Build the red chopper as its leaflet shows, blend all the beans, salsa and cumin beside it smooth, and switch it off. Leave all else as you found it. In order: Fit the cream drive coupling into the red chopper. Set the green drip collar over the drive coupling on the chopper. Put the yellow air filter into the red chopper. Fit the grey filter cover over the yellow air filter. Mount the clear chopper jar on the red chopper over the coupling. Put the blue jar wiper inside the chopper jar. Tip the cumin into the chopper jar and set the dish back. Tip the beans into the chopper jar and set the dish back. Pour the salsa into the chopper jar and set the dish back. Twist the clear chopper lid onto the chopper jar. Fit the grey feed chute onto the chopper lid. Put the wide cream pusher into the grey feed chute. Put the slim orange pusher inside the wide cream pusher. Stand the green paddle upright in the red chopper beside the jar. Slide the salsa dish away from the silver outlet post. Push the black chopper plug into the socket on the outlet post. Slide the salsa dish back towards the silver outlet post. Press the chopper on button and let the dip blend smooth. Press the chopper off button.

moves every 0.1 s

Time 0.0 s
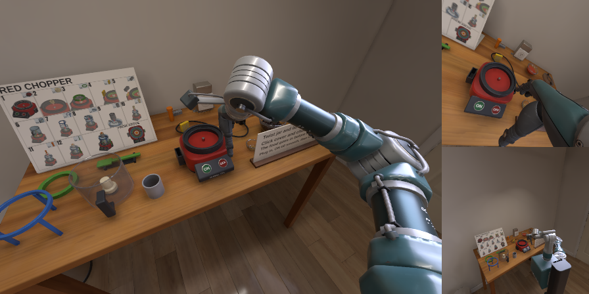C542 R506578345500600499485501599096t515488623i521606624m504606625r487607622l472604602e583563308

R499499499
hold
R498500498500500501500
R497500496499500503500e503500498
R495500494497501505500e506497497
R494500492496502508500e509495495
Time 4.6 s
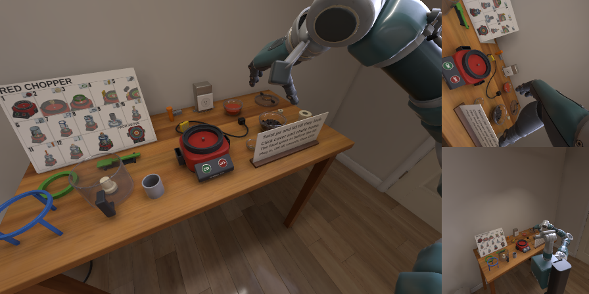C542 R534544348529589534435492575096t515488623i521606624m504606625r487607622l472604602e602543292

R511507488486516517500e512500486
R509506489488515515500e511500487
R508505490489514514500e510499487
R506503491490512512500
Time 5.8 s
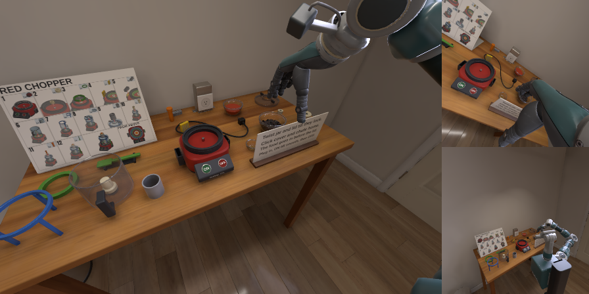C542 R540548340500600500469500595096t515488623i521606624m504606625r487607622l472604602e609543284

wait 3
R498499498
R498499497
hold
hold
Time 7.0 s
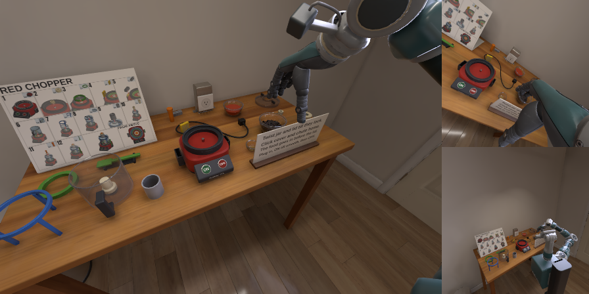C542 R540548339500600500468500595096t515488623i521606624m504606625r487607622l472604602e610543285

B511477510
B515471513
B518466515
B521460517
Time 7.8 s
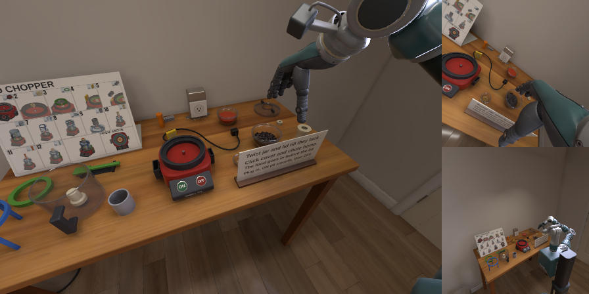C542 R543548340500600500468500595096t515488623i521606624m504606625r487607622l472604602e611543283

B528447524
B528446524
B528446523
B528446523
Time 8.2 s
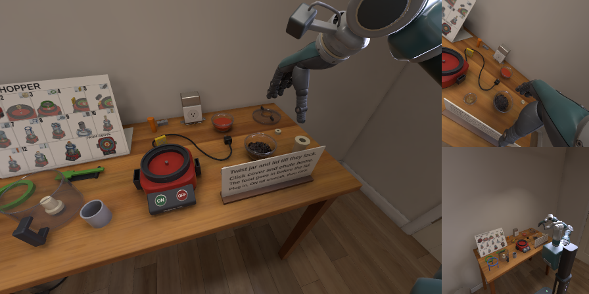C542 R540548343500600500468500595096t515488623i521606624m504606625r487607622l472604602e608542286

B527448523
B525451522
B523455520
B521459517
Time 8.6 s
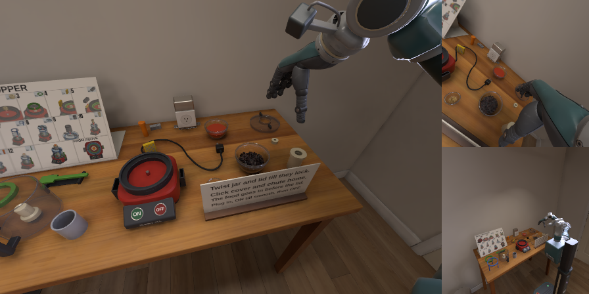C542 R539550344500600500468500595096t515488623i521606624m504606625r487607622l472604602e607544287

B519464515
B516469513
B513475512
B509481509
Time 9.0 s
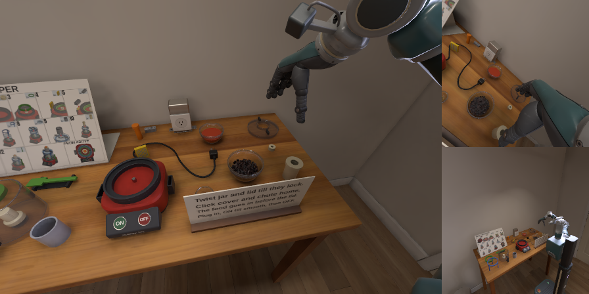C542 R545549342500600500468500595096t515488623i521606624m504606625r487607622l472604602e614544287

B506488506
B503494502
hold
hold
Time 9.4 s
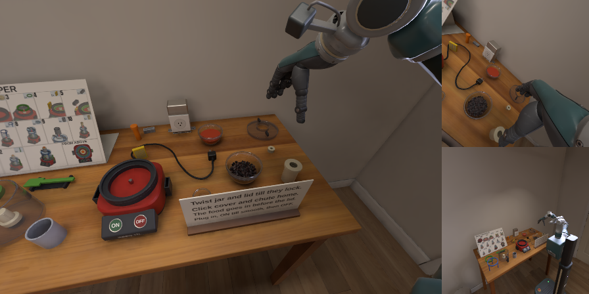C542 R540552338500600500467500595096t515488623i521606624m504606625r487607622l472604602e610547285

hold
hold
hold
hold
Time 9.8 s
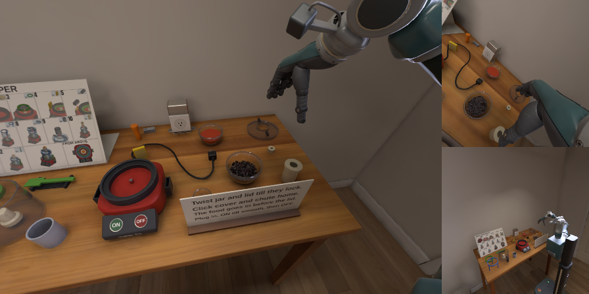C541 R540553339500600500467500595096t515488623i521606624m504606625r487607622l472604602e611547285

Ri501500500m501500500r500484501l500495502
Ri502500500r500456492l502471507
Rm502500500r502438465l506442491
Ri502500500r503452448l507441463
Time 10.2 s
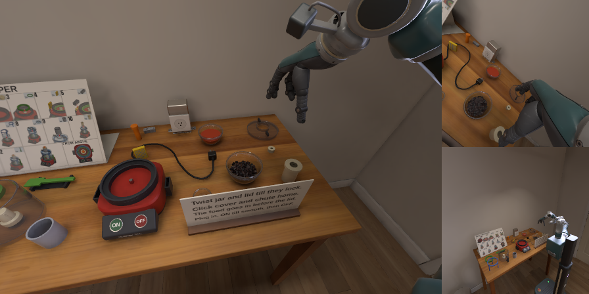C541 R540553339500600500467500595096t515488623i523606624m505606625r488562612l474573608e611547285

Rr503478457l505466455
Rl501493468
Rr500500495l500501487
Rt500501500i500496501m500498500r500500496l500500494
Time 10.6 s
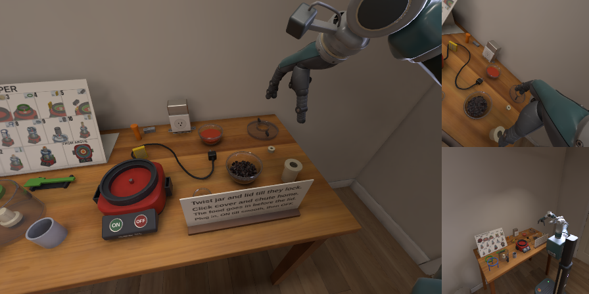C541 R540553339500600500467500595096t515488623i524605624m506606625r490540569l479539562e611547285

R500504502t500507501i500490501m500493500
R502511506500499500500t500511501i500486501m500488500r500500497
R505524514t500515501i500488500m500488500
R508534521500498500500t500513500i500489500m500488500
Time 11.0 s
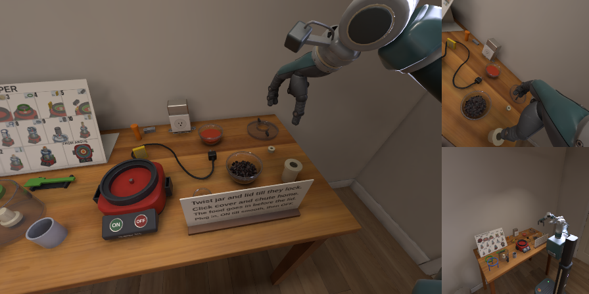C541 R542559343500600499466501594075t515501624i524590626m506594625r490540566l478539559e612549284

R509543527500498500500t500512500i500489500m500488500
R510546529501498500500t500513500i500489500m500488500
R510546529501498500500t500512500i500490500m500488500
R510546529501497500500t500504500i500495500m500495500
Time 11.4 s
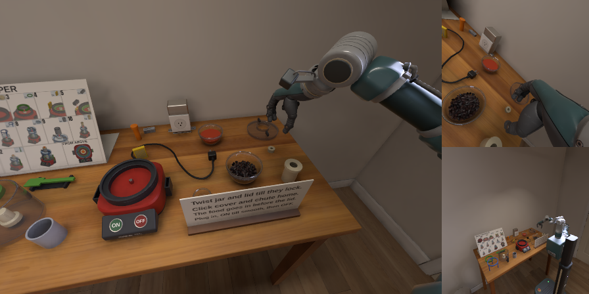C541 R546578355500600499463500593047t515516624i524577626m506579625r490540566l478539559e613556282

R510546529t500503500i500497500m500495500e501511498
R510547530501498500500t500500499i500498500m500499500
R510546529500498500500t501511499i499493499m500494499r500501498l501501499
R510546529500497500500t500502500i500500499m500499500r499500500l501500500
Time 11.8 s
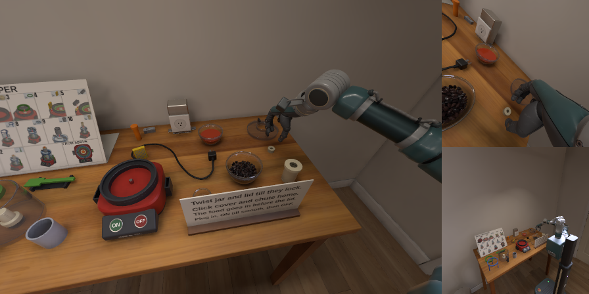C541 R550597367500600499460501592037t516521624i523572625m506575625r490540565l479539559e613561283

R509542527i500502500
R508538524501498500500r500500501l500500501
R506528517
R504517510501499500500
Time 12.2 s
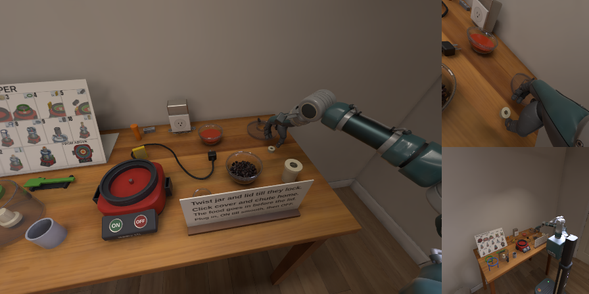C542 R554611376500600499458501591042t515519624i524576625m506576625r490540566l479539560e610567286

R501507504
hold
hold
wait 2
R499506498
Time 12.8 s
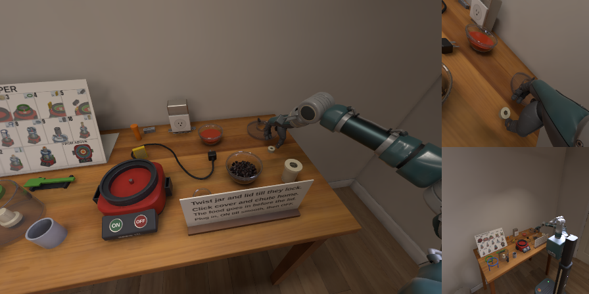C542 R554612377500600500457500590042t515519624i524576625m506576625r490540566l479539560e610567287

R499514496
R499519496
R499517497
R498513498
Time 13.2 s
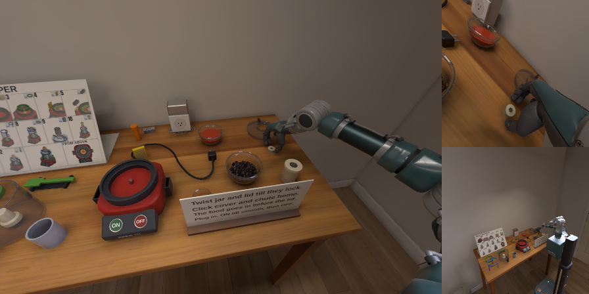C542 R554619376500600500457500590042t515519624i524576625m506576625r490540566l479539560e610569286

R498508499
R499504499
hold
hold
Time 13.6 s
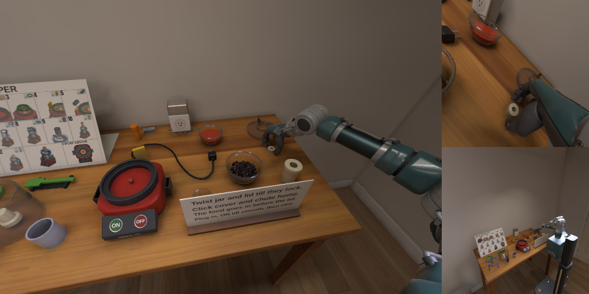C542 R554621376500600500457500590042t515519624i524576625m506576625r490540566l479539560e610570286

hold
Rt500503500i500497500m500497500
Rt500505500i500495500m500495500
Rt500505500i500495500
Rt500504500i500495500m500495500
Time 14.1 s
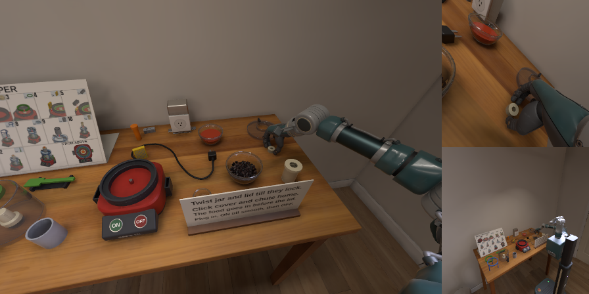C542 R554621376500600500457500590033t515523624i524571625m506571625r490540566l479539560e610570286

Rt500504500i500495500m500495500
Ri500495500m500495500
Rt500504500i500495500m500495500
Rt500504500i500495500m500495500
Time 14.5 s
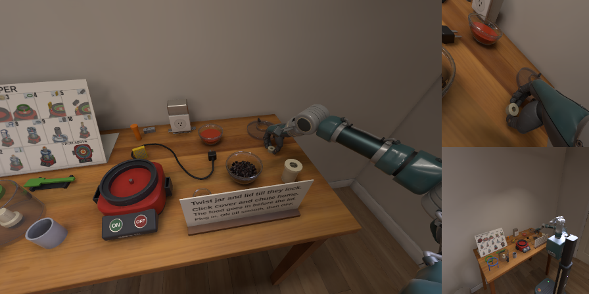C542 R554621376500600500457500590023t516527624i524565626m506565625r490540566l479539560e610570286

Rt499504500i500495500m500495500
Rt499499500i500499500m500497500
Rt500507498i499497499m500497499r500500499l500500499
Rt502516496i499494498m500495497r500500497l500500497
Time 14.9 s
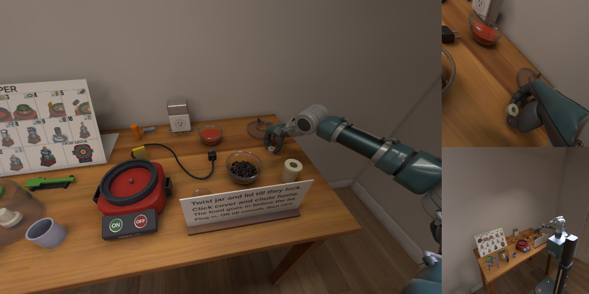C542 R554621376500600500457500590020t515527624i523563626m506563626r490540566l479539559e610570286

Rt503522493i499491497m500492496l501500497
Rt502520494r500500497
Rt502519494i498488497m500491497r500500497l501501498
Ri498488496l501500498
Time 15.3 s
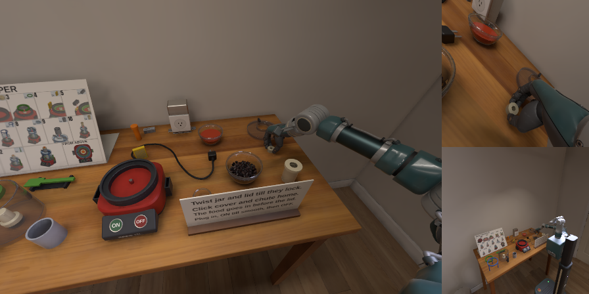C542 R554621376500600500457500590017t515530624i524563626m506562625r490540562l479540556e610570286

Rr500500497l500500498
Rr500500497l500500498
R499496499
R499491499t503519494r500501497l500501498
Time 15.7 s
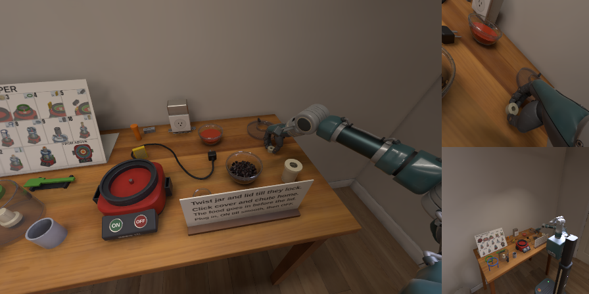C542 R554621376500600500457500590017t515530624i524562625m506561625r490540559l479540553e610570286

R498482498
R497473497e501491500
R490464494500499500500r499501499l500501499e499488503
R479459490e498487504
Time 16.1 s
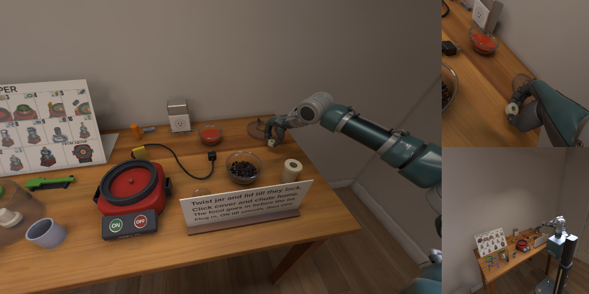C542 R552609375500600500457500590017t515530624i524562625m506561625r490541557l478541552e610567286

R467458484500498500500e494488509
R460458481500498499500r500501499l500501499e492489511
R456461478500498499500e490487514
R453464477500498500500
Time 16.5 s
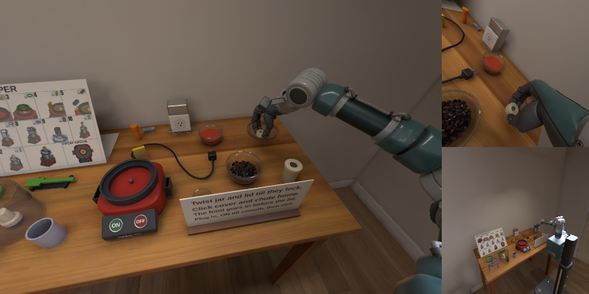C542 R536593367500600500455500589017t515530624i524562625m506561625r490542556l478542551e607562291

R451472476500498500500
R450478476500498500500
R448486475499497500500
R445491474499497500500
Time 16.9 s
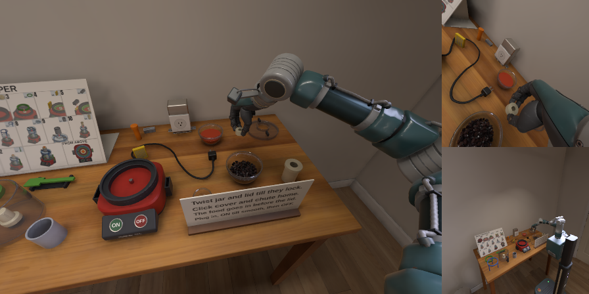C542 R518585359500600500452500588017t515530624i524562625m506561625r490542556l478542551e599558298

R443496472500497500500
R442499471500497501500t504519494r500501500e469492522
R443500472500497501500e465491522
R442499472500497500500
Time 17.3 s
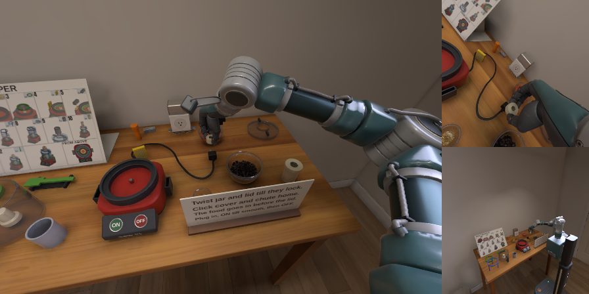C542 R493577351500600500449500586017t516530624i525563626m506561625r490543556l478542551e586547311

R442500472500497500500
R443502472
R445503473500498500500
R445505473500497500500
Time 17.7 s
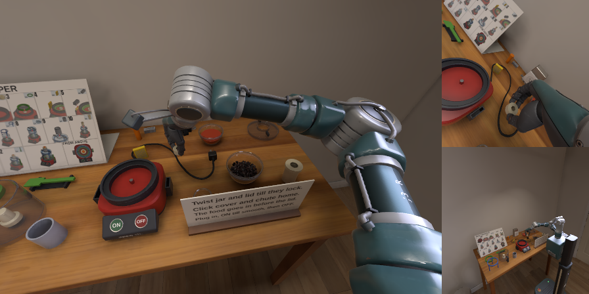C542 R470578341500600500446500584017t516530624i525563626m506561625r490543556l478542551e567546319

R444509473500497500500e450499512
R443515472500497501500e447499508
R446517474
R453517477500498500500
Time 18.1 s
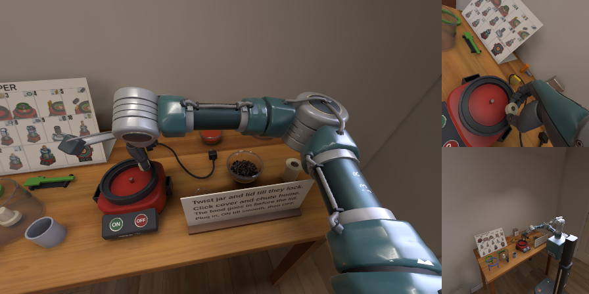C542 R448583331500600500444500583017t516530624i525563626m506561625r490543556l478542551e546545323

R463513482500498500500
R475510487
R487505493
R495502496
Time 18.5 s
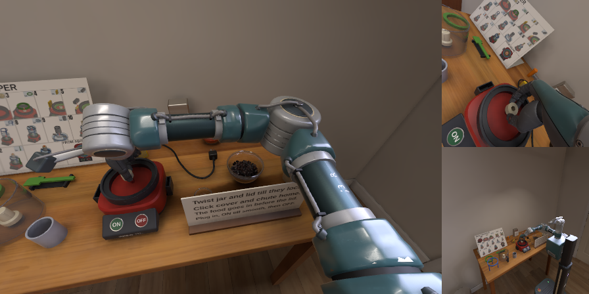C542 R440587326500600500442500582017t516530624i525563626m506561625r490543556l478542551e535547323

hold
hold
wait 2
R502503500501503501500
R504507500502506502500
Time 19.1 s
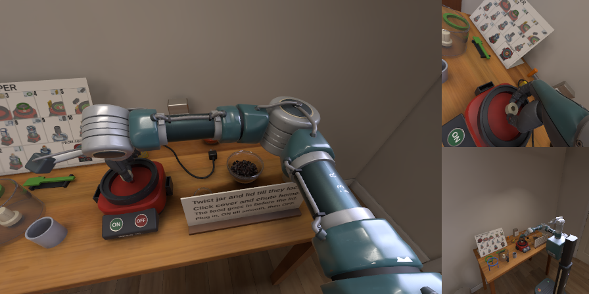C542 R440587326499600500443500582017t516530624i525563626m506561625r490543556l478542551e535547323

R504511500502505502500
R502511499
Ri497488496m500493497
hold
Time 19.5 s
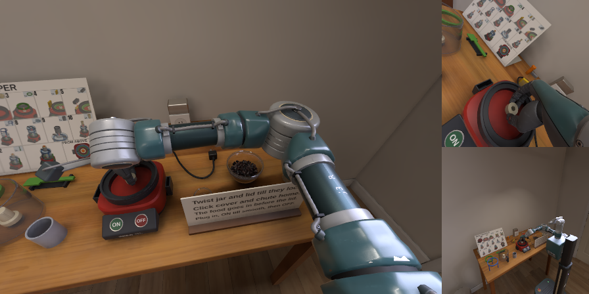C542 R441591327498600502447497585017t517530624i524563626m506561625r490543556l478542551e536549323

R499500499
hold
hold
R500504499
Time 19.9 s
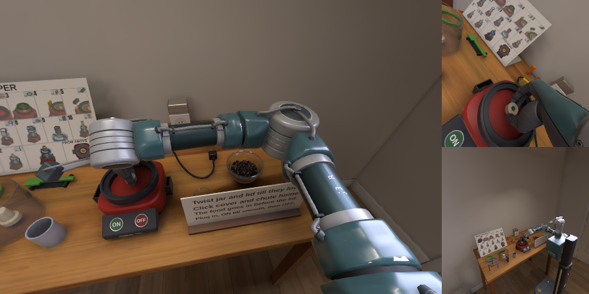C542 R441591327498600502447497585017t517530624i524563626m506561625r490543556l478542551e536549323

R500508499
hold
Rt501519494i498487496
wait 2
Rt500510498i499493498m500497499
Rt501500500i499500500m500499500
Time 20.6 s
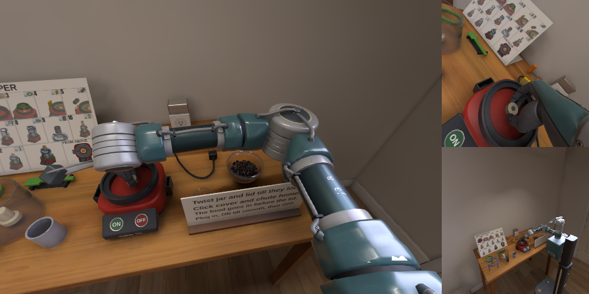C542 R441593327498600502447497585018t517529624i524563626m506561625r490543556l478542551e536551323

Rt500499500i500501500m500501500
Rt500498500i500502500m500502500
Rt500498500i500502500m500502500
R499501499t500497500i500502500m500503500
Rt499490500i500508500m500510500r500498503l500498503
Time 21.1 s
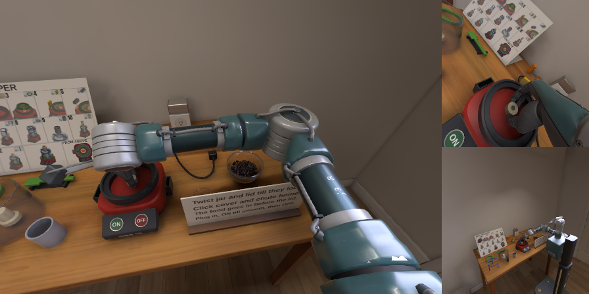C542 R441593327498600502447497585022t517528624i524566626m506563625r490543556l478542551e536550323

Rt498487500i500508499m500511500r500497504l500499503
Rt498486500m500508500r500498506l501498506
Rt498489500l501499503
Rt498492500r500500503l500500502
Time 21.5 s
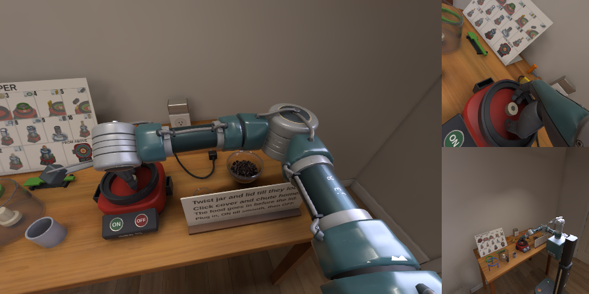C542 R441593327498600502447497585041t516517624i524574625m506574625r490540561l478540555e536551323

Rr500500502l500500502
Rt499497501r500500502
Rt499499501r500500502
Rt499500501r500500502l500500501
Rt499501500r500500502l500500501
hold
R500499499t500502500
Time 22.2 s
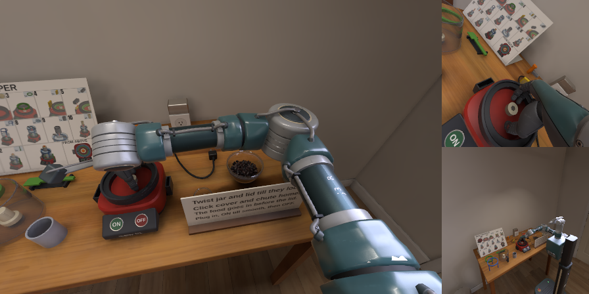C542 R441593327498600502447498585045t515514624i524574625m506574625r490540566l478540559e536550323

R500489499l501499501
R499475499t500503500e498483499
R499461498t500504500
R499455498
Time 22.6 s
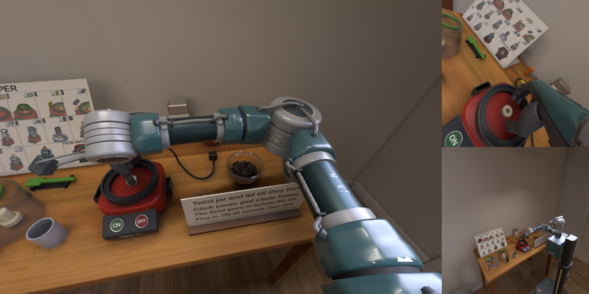C542 R441585327498600502447497585042t515517625i524574625m506574625r490540566l479539560e535546323

R500464498500501499500
R499476499
R499489499500500500500
hold
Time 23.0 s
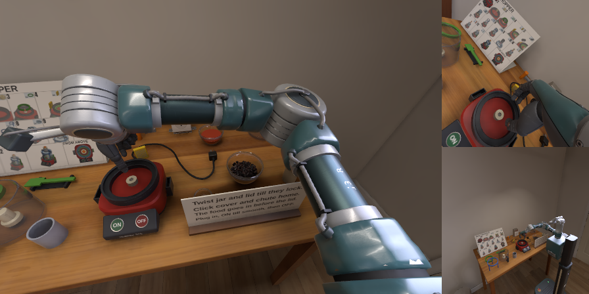C542 R441574327498600502448498585040t515519625i524574625m506574625r490540566l479539560e534540322

hold
hold
hold
B500502500
B500507500
